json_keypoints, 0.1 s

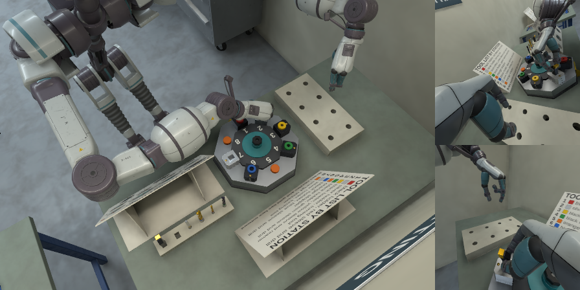R 632 278 143, -20 45 -87, 88 48 4, 1, tips 22 43 153, 24 74 154, 9 55 79. L 773 506 232, 1 -1 -100, -50 86 -1, 24, tips 22 -27 153, 22 -89 155, 8 -54 92. Base. Camera 1031 -276 1164, -37 28 -89, 71 70 -7
{"right": {"points": [656.5, 223.9, 247.1, 622.6, 273.0, 142.5, 641.3, 283.1, 143.3], "thumb": [21.7, 43.2, 152.8], "index": [23.9, 74.5, 154.3], "middle": [8.9, 55.5, 79.4]}, "left": {"points": [772.2, 507.3, 352.2, 761.9, 525.4, 232.0, 783.9, 487.6, 232.4], "thumb": [21.9, -27.1, 153.0], "index": [22.4, -88.7, 154.8], "middle": [8.1, -53.9, 92.4]}, "base": [0.0, 0.0, 0.000]}

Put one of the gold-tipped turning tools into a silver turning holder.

{"right": {"points": [656.4, 224.0, 247.3, 623.1, 273.2, 142.5, 640.7, 282.7, 143.3], "thumb": [22.7, 51.2, 150.8], "index": [24.8, 66.5, 152.3], "middle": [8.9, 55.5, 79.3]}, "left": {"points": [772.2, 507.3, 352.7, 762.0, 525.4, 232.6, 784.0, 487.6, 232.9], "thumb": [21.7, -27.2, 153.0], "index": [22.5, -88.6, 154.7], "middle": [8.0, -53.9, 92.5]}, "base": [0.1, 0.0, 0.000]}
